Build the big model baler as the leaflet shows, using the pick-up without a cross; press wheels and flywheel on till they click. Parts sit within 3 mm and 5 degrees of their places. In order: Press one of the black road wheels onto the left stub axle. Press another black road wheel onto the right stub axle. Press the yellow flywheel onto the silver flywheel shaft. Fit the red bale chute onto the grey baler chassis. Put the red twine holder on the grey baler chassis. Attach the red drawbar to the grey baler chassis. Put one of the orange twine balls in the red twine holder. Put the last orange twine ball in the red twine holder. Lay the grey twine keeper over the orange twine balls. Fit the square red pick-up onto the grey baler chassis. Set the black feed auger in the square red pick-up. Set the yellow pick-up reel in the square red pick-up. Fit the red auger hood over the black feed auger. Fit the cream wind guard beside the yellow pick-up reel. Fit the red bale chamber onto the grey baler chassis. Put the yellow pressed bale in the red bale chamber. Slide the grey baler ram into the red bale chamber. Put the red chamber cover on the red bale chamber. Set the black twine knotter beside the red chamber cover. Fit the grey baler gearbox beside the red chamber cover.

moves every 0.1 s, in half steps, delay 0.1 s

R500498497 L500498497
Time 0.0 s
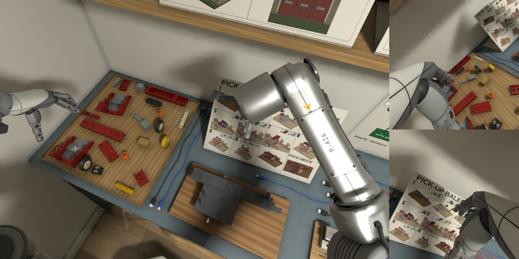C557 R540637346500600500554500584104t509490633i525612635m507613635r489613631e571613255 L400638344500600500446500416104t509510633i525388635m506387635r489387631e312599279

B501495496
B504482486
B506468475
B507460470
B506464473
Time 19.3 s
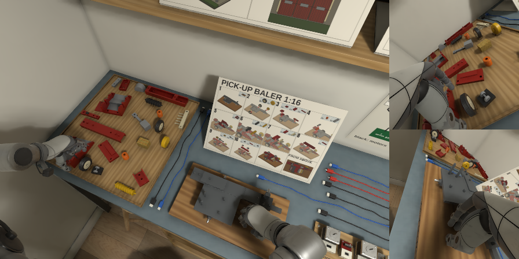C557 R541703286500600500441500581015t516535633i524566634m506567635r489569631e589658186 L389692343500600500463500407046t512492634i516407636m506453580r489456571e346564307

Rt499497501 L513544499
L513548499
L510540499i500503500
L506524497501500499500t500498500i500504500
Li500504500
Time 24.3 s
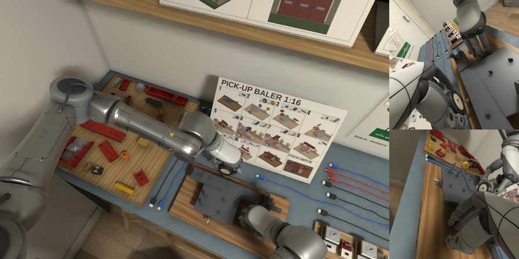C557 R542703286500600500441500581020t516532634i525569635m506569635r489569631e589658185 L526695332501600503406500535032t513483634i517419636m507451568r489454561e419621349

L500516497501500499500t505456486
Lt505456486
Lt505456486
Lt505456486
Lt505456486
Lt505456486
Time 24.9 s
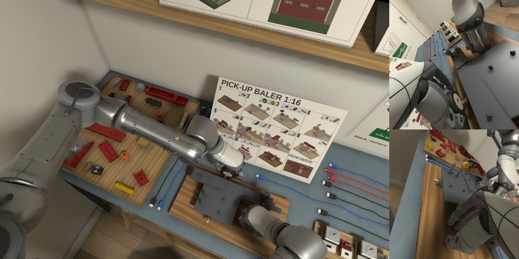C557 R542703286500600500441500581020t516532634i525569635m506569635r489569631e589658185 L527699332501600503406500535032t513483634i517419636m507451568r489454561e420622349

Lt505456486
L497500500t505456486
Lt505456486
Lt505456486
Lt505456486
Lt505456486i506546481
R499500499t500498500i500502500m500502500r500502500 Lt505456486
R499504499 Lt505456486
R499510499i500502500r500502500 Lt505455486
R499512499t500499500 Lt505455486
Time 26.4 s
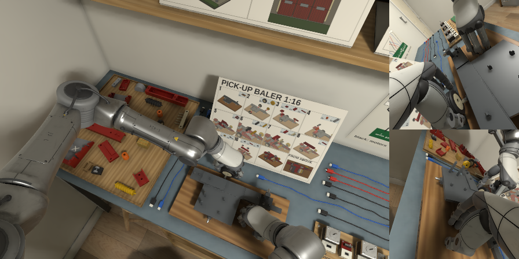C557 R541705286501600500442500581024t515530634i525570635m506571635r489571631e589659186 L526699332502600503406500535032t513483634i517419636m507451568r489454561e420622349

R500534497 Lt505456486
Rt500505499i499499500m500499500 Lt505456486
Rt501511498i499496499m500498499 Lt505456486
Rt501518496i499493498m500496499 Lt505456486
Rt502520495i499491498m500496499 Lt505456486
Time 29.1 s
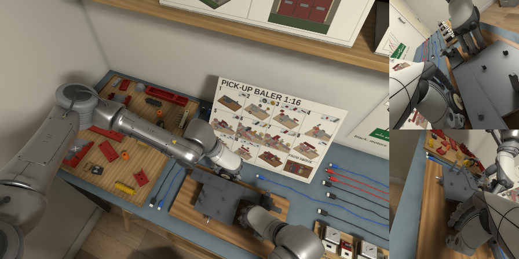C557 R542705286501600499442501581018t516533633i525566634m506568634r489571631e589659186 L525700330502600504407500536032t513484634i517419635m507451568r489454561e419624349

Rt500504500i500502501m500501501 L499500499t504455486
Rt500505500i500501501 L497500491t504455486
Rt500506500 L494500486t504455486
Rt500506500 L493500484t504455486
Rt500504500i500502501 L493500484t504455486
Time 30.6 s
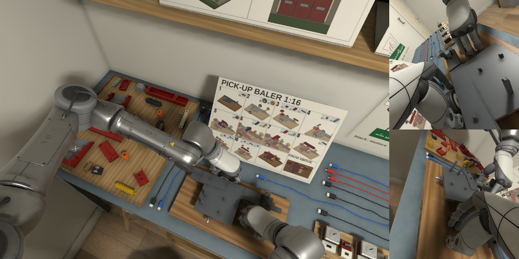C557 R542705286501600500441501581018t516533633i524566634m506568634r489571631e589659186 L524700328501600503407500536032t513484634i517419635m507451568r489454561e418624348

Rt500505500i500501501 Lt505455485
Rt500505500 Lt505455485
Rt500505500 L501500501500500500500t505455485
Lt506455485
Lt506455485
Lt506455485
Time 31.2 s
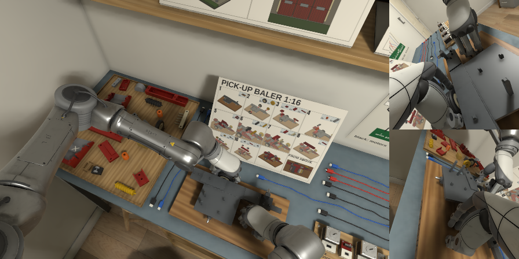C557 R542705286501600500441501581018t516533633i524565634m506569634r489571631e589659186 L524700328501600503406500535032t513483634i517419635m507451568r489454561e418624349

L500500500t506455485
Lt506455485
L501500501t506455485
Lt506455485
Lt504467492i504533490
Rt500504500i500503501 L503500506t501490499i501510499
Rt500503500 L504500507t500501500i500499500
Rt500503500m500501501 L504500507
Rt500502500 Li499499500
Rt500503500 Lt500499500
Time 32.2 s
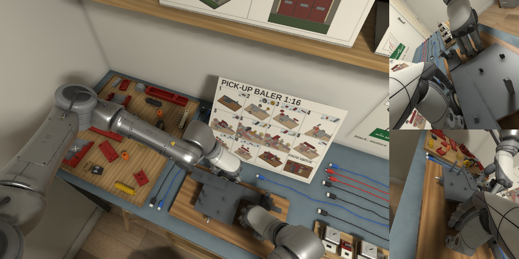C557 R542705286501600500441501581018t516533633i524565634m506569634r489571631e589659186 L524700328501600503406500535036t512487634i517417636m507451568r489454561e418624349

Rt500503500 Lt500502500i500497500
Rt500504500 Lt499505500i500493500m500501504r500501503
Rt500505500i500502501 Lt499507500i500490500m500502507r500501506
Rt500505500m500500501 Lt499503500i499494500m500502508r500501506
Rt500505500 Lm500500507r500501506
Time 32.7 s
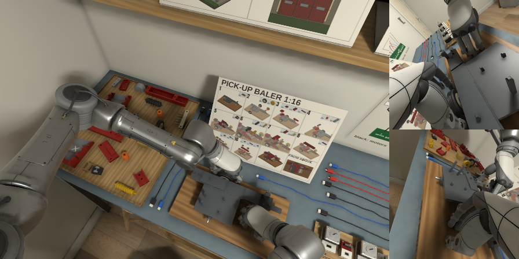C557 R542705286501600500441501581018t516533633i524565634m506569634r489571631e589659186 L525700329501600503406500535046t512493634i516408636m507454575r489455566e418624349

Rt500504500i500503501 Lt501498500m500499505r500501505
Rt500503500m500501500
Rt500502500i501504501
Rt500501501m500502501 Lm500500501
hold
Rt500505500i500502501m500500501
Rt500505500
Rt500504500
Rt500503500i500503501m500501500
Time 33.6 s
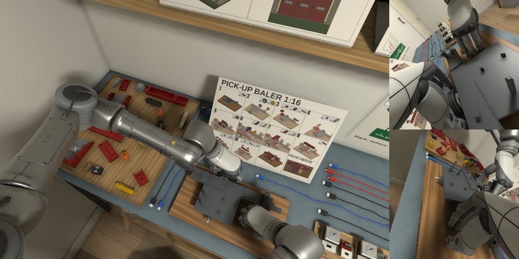C557 R542705286501600500441501581018t516533633i524565634m506569634r489571631e589659186 L525700329501600503406500535044t512491634i516408636m507453580r489456571e418624349

Rt500502500
Rt500501501i500504501
hold
Rt500503500i500503501
Rt500504500
Rt500503500 L500496503
Rt500504500i500502501 L499484501
Rt500504500 L494470506500496500500t500501500i500499500
Rt500504500 L483456514499490501500
Rt500504500 L470448527496480501500
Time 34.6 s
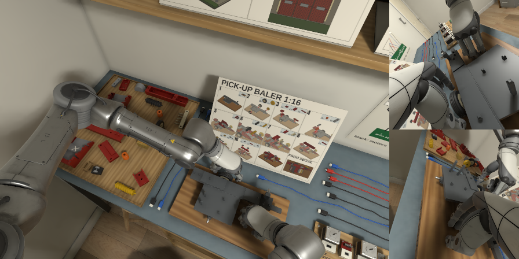C557 R542705286501600500441501581018t516533633i524565634m506569634r489571631e589659186 L524696329501600503406500534044t512491634i516407636m507453580r489456571e416621349

Rt500504500 L452452542493468501500
L436462557493458501500
L423480567491450503500
L417494573490446501500
Rt500504500 L413502574489444500500
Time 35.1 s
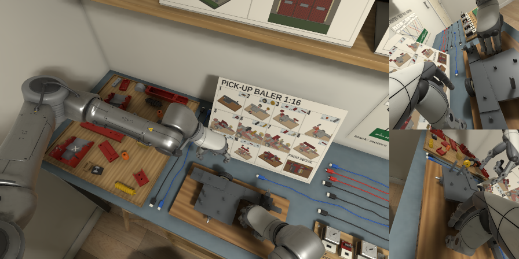C557 R542705286501600500441501581018t516533633i524565634m506569634r489571631e589659186 L509686342500600497400500500045t512491634i516407636m507453580r489456571e395617347

Rt500503500 L413504574490444499500
Rt500503500i500503501 L413506574490444499500e422492473
Rt500503500 L413506574492444497500e430490471
L415506573492444497500
L413508571493444496500
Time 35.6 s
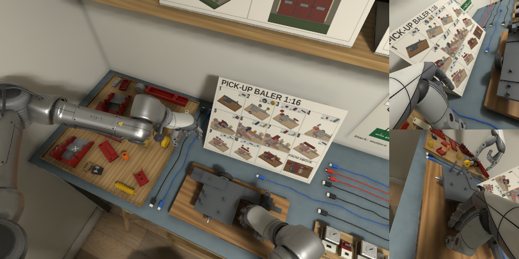C557 R542705286501600500441501581018t516532633i524565634m506569634r489571631e589659186 L486686361506599489413500451045t512491634i516407636m507453580r489456571e375615340

Rt500505500i500502501 L412510573493444496500
Rt500505500 L413512571494444494500
Rt500505500 L417514570494444494500
Rt500505500 L423518564496448493500
L436520552497458494500e478506483
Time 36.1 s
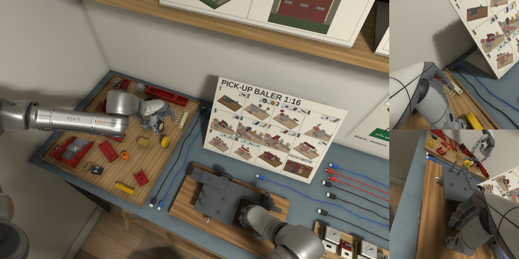C557 R542705287501600500441501581018t516532633i524565634m506569634r489571631e589659186 L464689380517598488447499415045t512491634i516407636m507453580r489456571e362615332

Rt500503500i500503501 L454520536499470496500
L479512518
Rt500502500i501504501
L503500500
Rt500503500
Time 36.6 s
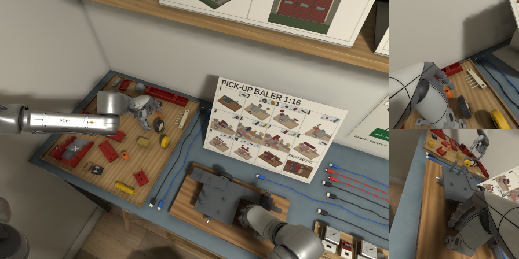C557 R542705287501600499442501581019t516532633i524565634m506569634r489571631e589659187 L456692386522597490463499407045t512491634i516407636m507453580r489456571e360616331

Rt500506500i500502501m500500501
Rt500508499i500501500m500499500
Rt500509499 L503500500500498500500
Rt500508499
Rt500507499 L504502499
Rt500506500i500501501
hold
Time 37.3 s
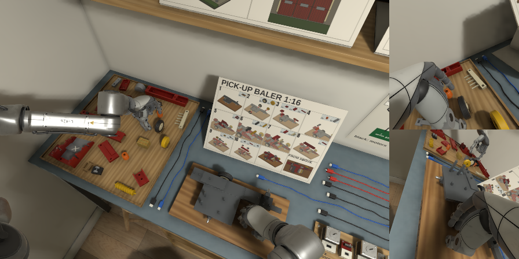C557 R542705286502600499442501581018t516533633i524565634m506568634r489571631e589659187 L457692386522597490464499407045t512491634i516407636m507453580r489456571e360616331

hold
Rt500505500m500501501 L504512501
Rt500503500i500503501 L510532501
Rt500502500 L514548500499502501500
Rt500501500i500504501m500502501 L513552502t500501500i501499500
Rt500500501 L510540501t500498500i500502500
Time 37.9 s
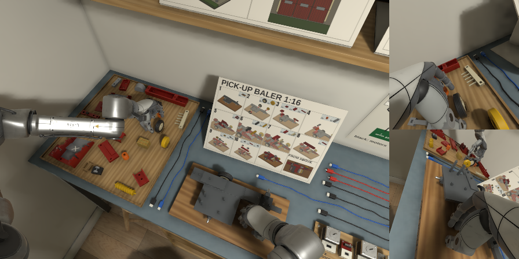C557 R542705287501600499441501581018t516532633i524565634m506568634r489571631e589659187 L459701387522597489463498407045t512491634i516407636m507453580r489456571e363623331

L503524500t500497500i500503500
Rt500502500 L501508501i500504500
Rt500503500i501503501m500502501 L503504500t500497500i500504500
Rt500503500 Lt500497500i500504500
Rt500504500 L501502499i500504500
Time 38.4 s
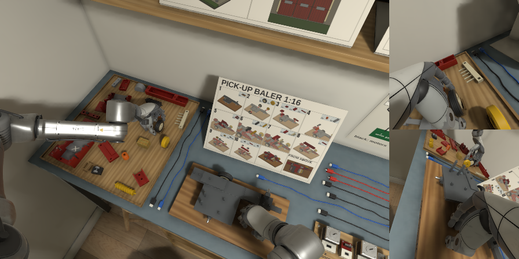C557 R542705287501600500442501581018t516532633i524565634m506568634r489571631e589659187 L459704387522597490463498407039t512488634i516412636m507453580r489456571e364626331

Rt500505500i500502501m500501501 Lt500498500i500505500
Rt500505500 Lt500498500i500505500
Rt500505500 Lt500498500i500505500
Rt500505500 Lt500498500i500501500
Rt500503500i500503501 Lt500492499i501510498m500500499
Rm500502500 L503494500t501475495i503527493m500500497r500500497
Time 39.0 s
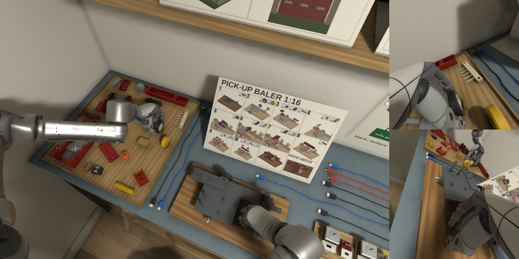C557 R542705287501600500442501581018t516532633i524565634m506568634r489571631e589659187 L459704387522597490463498407034t513485634i516417636m507453580r489456571e364626331

Rt500502500i501504501 L501484499t504460489i506541485m500500496
Rt500501501m501502501 L506464492500504500500t504456487i506542484r500500497
Rt500504500i500503501 L513448476500510500500t504454486i508544483m500500497r500500497
Rt500508499i500501500m500499500 L523436458500520500500t504455486m500500497r500500497
Rt500509499 L532432438500528500500t504455486m500500497r500500497
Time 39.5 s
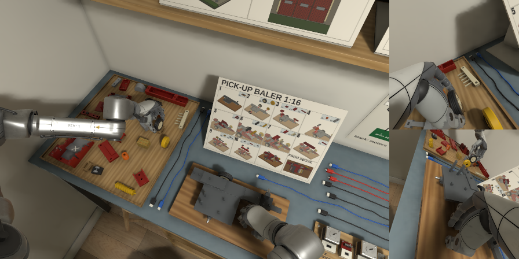C557 R542705287501600500442501581019t516532633i524565634m507569634r489571631e589659186 L461694382521597489457499410031t513483634i516419635m507453575r489456566e362619331

Rt500508499 L540438424500536500500t504456485m500500497r500499497e496442507
Rt500508499 L545446414499540501500t504456485i506545482m500500497r500499497e503454509
Rt500508499i500499501 L547460406499544501500t504456486m500500497r500499497e506466509
L549470401497546500500t504457486m500500497
L549478399497546500500t504457486m500499497r499499498
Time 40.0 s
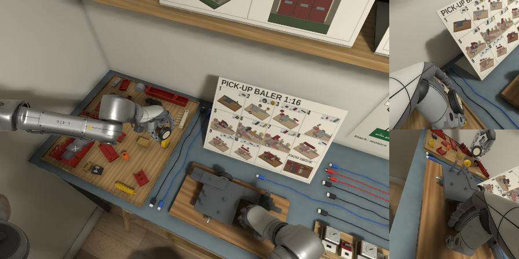C557 R542705287501600499442501581018t516532633i524565634m506568634r489571631e589659187 L472682359515597483428499430031t513483634i518418635m507453570r489455561e362609333

Rt500507499i500501500m500501500 L552480396497546500500t504457486
Rt500505500i500503501m500501501 L553482394499548499500t504457486r500499499
Rt500503500m500502501 L553482397500548500500t504457486
Ri500503501 L553484397499548501500t504457486
Rt500502500 L552482396497548500500t504457486
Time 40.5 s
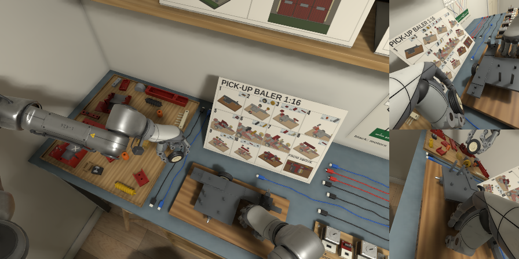C557 R542705287501600500441501581018t516532633i524565634m506568634r489571631e589659187 L484677333507597478406499465031t513483634i518418635m507452568r489454560e370610338

Rt500501501i500504501 L553482394497546500500t504457486e563504533
Rt500502501 L553484394499546499500t504457486e572508533
Rt500504500i500502501m500501501 L553492397500546500500t504457486e579522532
Rt500505500 L549506401500546500500t505457486e586532528
Rt500504500 L546524407497542500500t505456486
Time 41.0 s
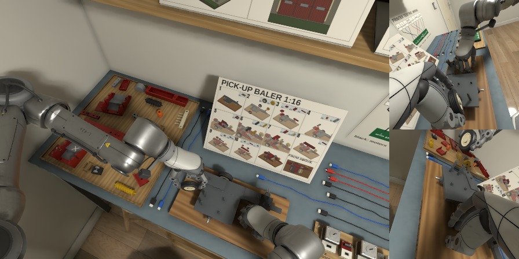C557 R542705287501600500441501581018t516532633i524565634m506568634r489571631e589659187 L496675306497597477400499505031t513483634i518418635m507452568r489454560e389615346

R499536496t500503500i500503501 L545544414497538500500t505456486
Rt500502500 L539564425500532500500t505457486
Rt500501500i501504501m500502500 L530576437500528500500t505457486
Rt500501501m500502501 L522578454499522499500t505457486
Rt500502501 L514570469499514499500t505456486
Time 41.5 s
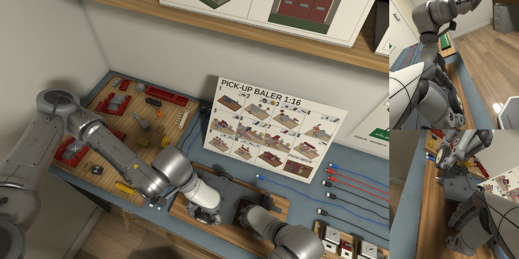C557 R542705287501600500442501581018t516532633i524566634m506569634r489571631e589659186 L504691288491597478406498533031t513483634i518418635m507452568r489454560e407630346

Rt500506500i500501501m500500501 L509552483500506500500t505456486
R499536496t500508499i500499500m500499500 L503530494500502500500t505456486
Rt500507499i500500501 L500514500t505457486
Rt500505499i500501500m501500500 Lt505457486
Rt500503500i500502501 L501502501t505456486
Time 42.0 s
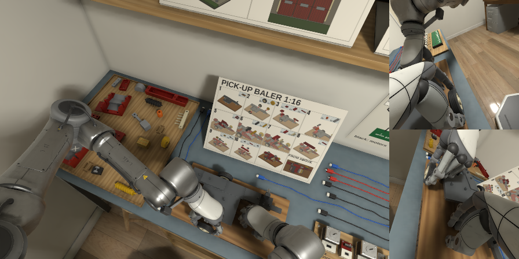C557 R542705286501600500442501581018t516533633i524566634m506568634r489571631e589659186 L505699285490597478407499536031t513483634i518418635m507452568r489454560e409636345

Rt500502501i500503501m500502501 Lt505456486
Rt500502501 Lt505456486
Rt500503500i500502501m500501501 Lt506456486
Rt500502500 Lt506456485
Rt500501501i500503501m500502501 L497500503t506456485
Rt500501501 Lt506456485
Lt506457486
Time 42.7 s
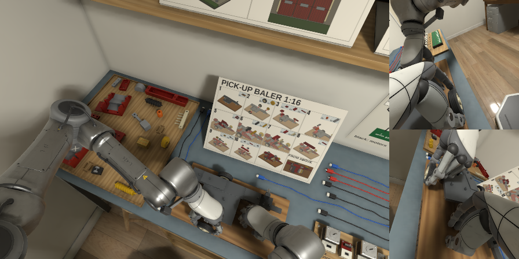C557 R542705286501600500441501581018t516533633i524566634m506568634r489571631e589659186 L505699286490597478407499536031t513483634i518418635m507452568r489454560e409635345

Rt500500501 Lt506457486
Ri500504501 Lt506457486
Lt506457486
Rt500499501 L501502501t506457486
L503504503501500499500t506457486
Rt500500501 L504506504501498499500t506457486
L503506506t506457486
Rt500501500i500503501 L504504510t506457486
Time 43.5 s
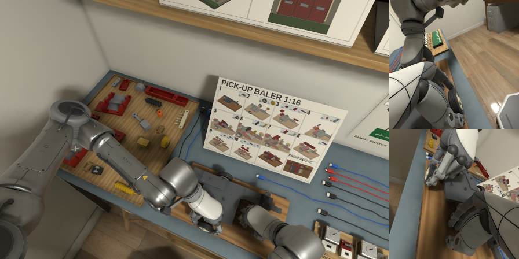C557 R542705286501600500441501581018t516533633i524566634m506568634r489571631e589659186 L505699286491597479406499535031t513483634i518418635m507452568r489454560e409636344

L506502511t506457486
L507500513t507457486
Rt500504500i500502501m500501501 L506500511t507456486
Rt500508499i500500501 Lt507456486
Rt500510499i500499500m500499500 Lt507456485
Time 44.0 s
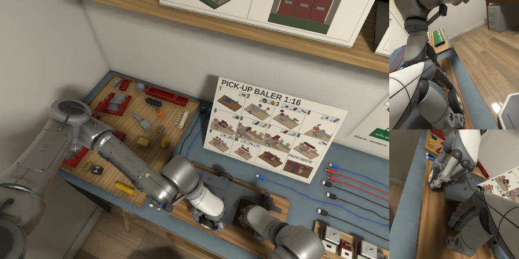C557 R542705286501600500441501581018t516532633i524566634m506568634r489571631e589659186 L507700289491597479406499535031t513483634i518418635m507452568r489454560e409635345

Rt500509499 Lt507456485
Rt500508499m500501500 Lt507456485
Rt500504500i500501501 L501500501t507456486
Rt500502500i500502501m500502501 L504500507t507456486
L506500514t507456486
Rt500501501i500503501 L508500517t507456485
Rt500502501 L508500517
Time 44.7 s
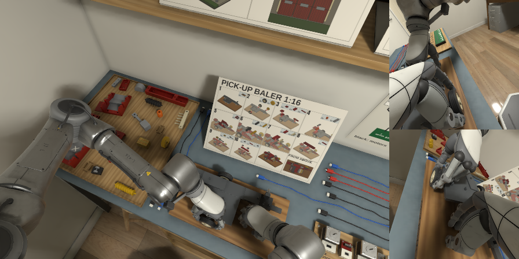C557 R542705286501600500441501581018t516532633i524566634m506568634r489571631e589659186 L507700290491597479406499535031t513483634i518418635m507452568r489454560e410634345

Rt500504500i500502501 L510500521
Rt500503500 L510500524
Rt500502500i500502501 Lt505456486
L507500516t504456486
Rt500501501i501503501 L504500507t504456486
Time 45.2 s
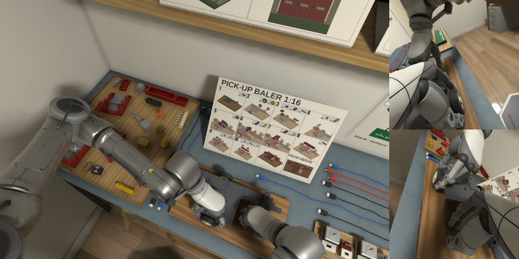C557 R542705286501600501441500581018t516533633i524566634m506569635r489571631e589659186 L508700291491597478406499535031t513483634i519418635m507452568r489454560e410633346

R499538496t500500501 L501500499t504456486
L499500496501500499500t504456486
Rm500502501 L499500496t504456486
L499500496t504456486
Lt504456486
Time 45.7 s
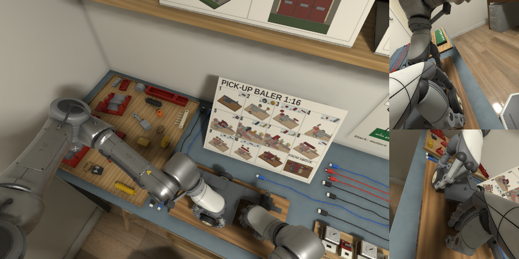C557 R542705286501600500442501581018t516533633i524566634m506569634r489571631e589659186 L507700291491597479406499535031t513483634i518418635m507452568r489454560e409634345

Lt504456486
Lt504456486
R499536496t500501501 Lt502468492i503534490
Lt500490499i500510499
Lt500501500i500499500
hold
Li501499500
Rt500500501 Lt500500499
Lt500502500i501498500
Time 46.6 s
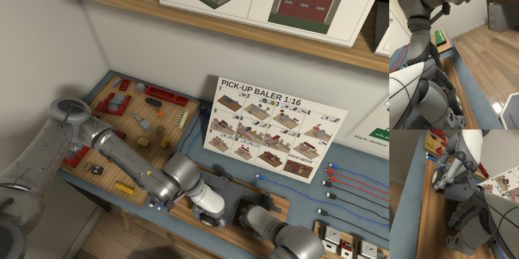C557 R542705286501600500442501581018t516533633i524566634m506569634r489571631e589659186 L507700290491597479406499535036t513485634i518416635m507452568r489454560e409634345

Lt499507500i500493500m500501504r500501504
Ri500504501 Lt499506500i499491500m500502507r500501506
Rt500499501 Lt500502500i499495500m500502508r500501506
Lt500498500i499500500m500500507r500501506
Li499502500m500499505r500501505
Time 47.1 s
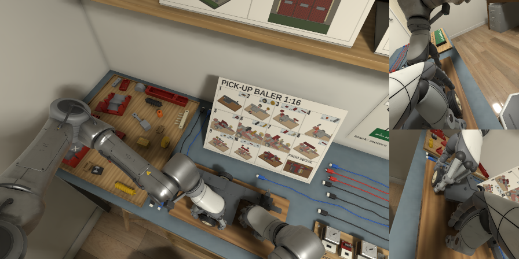C557 R542705286501600500442501581018t516533633i524566634m506569634r489571631e589659186 L507700290491597479406499535043t512490634i517408635m507454577r489455567e409635345

Rt500500501i500503501 Lr500501504
Rt500501500 Lm500500502r500501502
L501498501
hold
R499536496t500504500i500502501m500501500
Rt500507499i500500501m500500501
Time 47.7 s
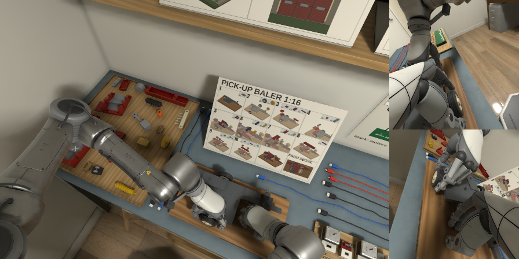C557 R542705287501600500441500581018t516532633i524566634m506568634r489571631e589659186 L507699290491597479406499535041t512489634i516409636m507453580r489457571e409634345

Rt500509499i500499500m500499500
Rt500510499 L500498500
Rt500509499 L499486501
Rt500507499i500500501m500501500 L496470507500496500500i500501500
Rt500504500i500501501 L490450521503488500500t500498500i500503500
Rt500502500i500502501m500502501 L480438537503480500500t500490500i501511500m500500498r500500498e458456508
Rt500501501 L468432556504470499500t500501500i500501500m499500500r500500501e436448504
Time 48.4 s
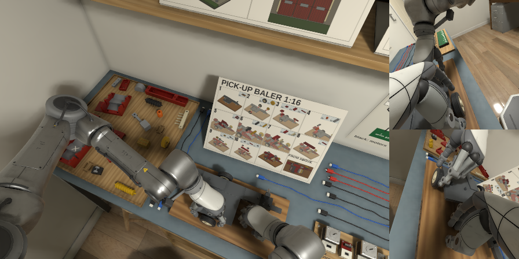C557 R542705286501600500442501581018t516533633i524566634m506569634r489571631e589659186 L506692293493598480404499530039t512488634i516411636m507453580r489457571e405628346

Ri500503501 L460432570504460499500t500502500i500497500m500500501r500500501
Rt500500501m500502501 L453446580506454500500m500500501r500500501
Ri501504501 L450464586507452501500
L450486592508448500500
Rt500499501 L447502594510446501500
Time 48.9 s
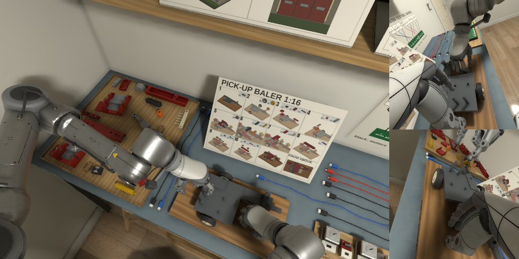C557 R542705286501600500441501581018t516533633i524566634m506569634r489571631e589659186 L495678312501599484400499492039t512488634i516411636m507453580r489457571e383619343

Rt500500501 L445518596508446503500
L447528597507444504500
Rt500501501i500503501 L447534597507444504500
L447534597508444506500
L447534597508444506500e475512483
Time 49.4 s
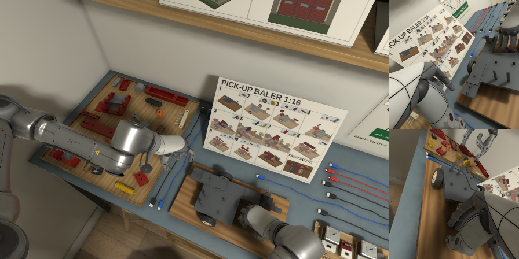C557 R542705286501600500442501581018t516533633i524566634m506569634r489571631e589659186 L481683337505599491416499446040t512488634i516411636m507453580r489457571e369620336

L447534597508444506500e485512487
L447534597507444507500e492514491
L450534594507446507500
L457534582506452509500
Rt500500501 L466530565504462507500
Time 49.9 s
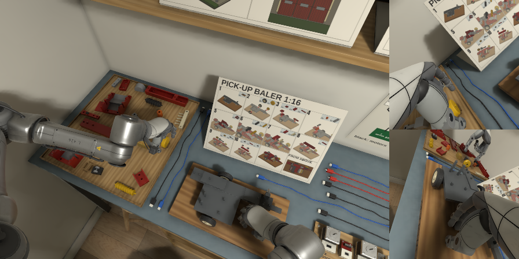C557 R542705286501600500441501581018t516533633i524566634m506569634r489571631e589659187 L468691362502600498451499413040t512488634i516411636m507453580r489457571e367624334

L480520537504478504500
L493510513
Ri500504502 L500504500501498501500
hold
Rt500499501i500504501 L504506499
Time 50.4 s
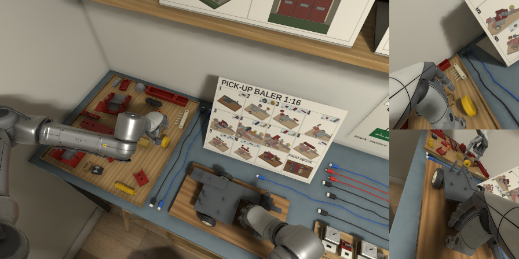C557 R542705287501600500441501581018t516533633i524566634m506569634r489571631e589659187 L464694369500600500463500407040t512488634i516411636m507453580r489457571e368626334

L510522499
L513538496
L513546496500500503500
L513544496t501497500i500502500
Rt500501500 L507532499t501494500i500505500
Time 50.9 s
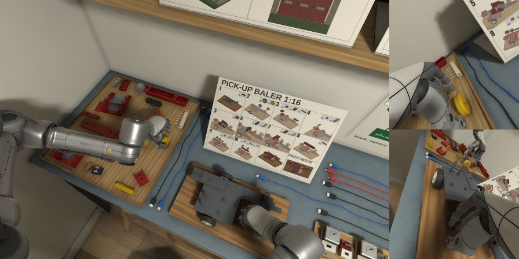C557 R542705287501600500441501581019t516532633i524566634m506569634r489571631e589659187 L466702368499600500463499407040t512488634i516411636m507453580r489457571e371633333

Ri501503501 L501516499t501495500
Rt500502500 L501506499i500505500
Rt500505500i500501501m500500501 L503504500i500505500e503498503
Rt500509499i500500501 Lt500499500i500505500
Rt501510499i500499500m500499500 Lt501498500i500505500
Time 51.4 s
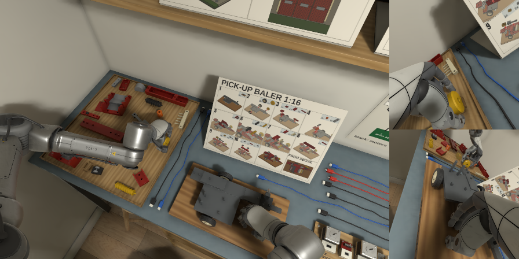C557 R542705287501600500442501581019t516532633i524565634m506568634r489571631e589659186 L467705368499600500463500407030t513482634i516418636m507453580r489457571e372634333

Rt500509499 L501500499t501497500i499500500
Rt500506499i500501500m500501500 Lt501496500
Rt500504500i500502501
Rt500502500i500503501 Lt499500500i501503499
Rm500502501 L503498500t501483497i503521496m500500498r500500498
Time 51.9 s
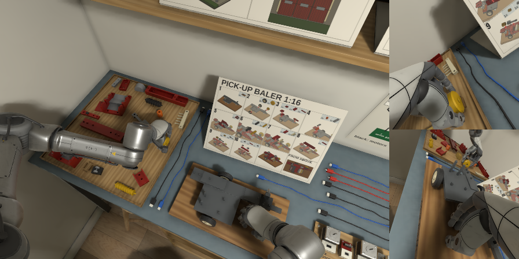C557 R542705286501600500442501581018t516533633i524566634m506569634r489571631e589659186 L467705368499600500463500407028t514479634i516418636m507453580r489457571e372634333

L506488497500502500500t503467490i505536488m500500496r500500497
Rt500503500i500502501m500501501 L514476494500506500500t505456484i506543483r500500497
Rt500506500i500501501 L533466485500514500500t505456484m500500497r500500497
Rt500507499 L555462474500524500500t505456483i507542482m500500497r500500497
Rt500507499m500501500 L574464461500534500500t505456483i506543482m500500497r500500497
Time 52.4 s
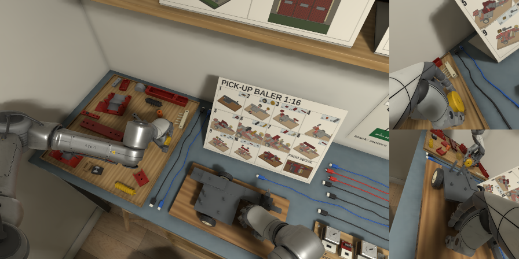C557 R542705287501600500441501581018t516532633i524565634m506568634r489571631e589659186 L471700365499600500457500410024t514478634i517421635m507453576r489457567e374632335

Rt500506499 L588468455500542500500t505457483m500500497r500500497e548494526
Rt500504500i500502501 L595470451500546500500t505457483m500500497r500499497e555494527
Rt500504500 L597472450499546499500t505457484m500500497r500499497e561494527
Rt500504500 L595472451499546499500t505458484m500500497r500499497
Rt500504500 L595472451499546499500t505457484m500499497r500499498
